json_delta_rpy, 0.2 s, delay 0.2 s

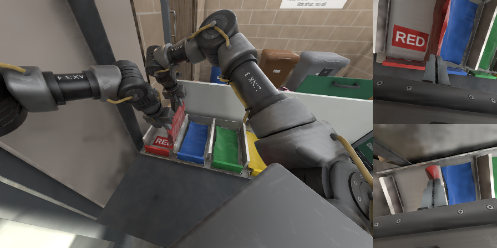R 644 -325 168, 11 -37 -92, -71 -68 19, 2. L 510 -186 168, 11 -36 -93, -70 -69 19, 2. Base. Head -32 43. Camera 121 -44 564, 62 -38 -68, -52 -85 0

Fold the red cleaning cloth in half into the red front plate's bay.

{"right": {"position": {"x": -0.1, "y": -0.8, "z": -5.5}, "rotation": {"roll": -0.4, "pitch": 0.3, "yaw": 0.0}, "grip": 0.00}, "left": {"position": {"x": -0.3, "y": 0.5, "z": -6.3}, "grip": 0.00}}
